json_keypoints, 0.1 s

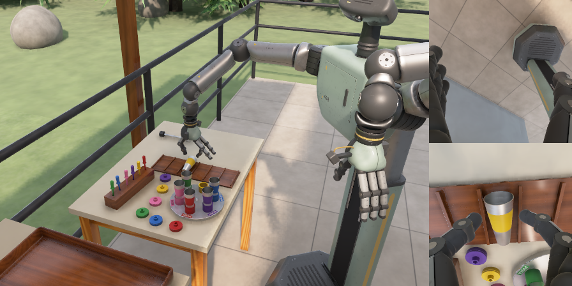R 569 -402 72, -1 0 -100, -83 56 1, 45, tips 0 -32 145, 23 102 129, 0 31 147, -23 102 129. L 336 447 438, 0 0 -100, 0 -100 0, 126, tips 0 76 145, 23 -74 147, 0 -74 147, -23 -74 147. Base. Camera 834 1042 974, -22 -84 -50, -97 24 1
{"right": {"points": [570.2, -401.4, 191.7, 595.9, -420.1, 71.5, 542.1, -383.7, 71.9], "thumb": [0.0, -32.0, 144.7], "index": [23.0, 102.5, 129.1], "middle": [0.0, 30.6, 146.5], "ring": [-23.0, 102.5, 129.1]}, "left": {"points": [336.0, 447.4, 557.8, 335.8, 374.2, 437.9, 335.8, 520.3, 437.7], "thumb": [0.0, 75.7, 144.9], "index": [23.0, -74.1, 146.5], "middle": [0.0, -74.1, 146.5], "ring": [-23.0, -74.1, 146.5]}, "base": [0.0, 0.0, 0.000]}

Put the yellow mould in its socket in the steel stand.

{"right": {"points": [572.6, -400.5, 169.6, 599.1, -418.8, 49.6, 544.9, -383.0, 49.7], "thumb": [0.0, -32.6, 144.7], "index": [23.0, 102.8, 128.8], "middle": [0.0, 31.2, 146.5], "ring": [-23.0, 102.8, 128.9]}, "left": {"points": [336.6, 447.8, 557.6, 336.3, 374.5, 437.8, 336.3, 520.6, 437.4]}, "base": [0.0, -0.1, 0.000]}
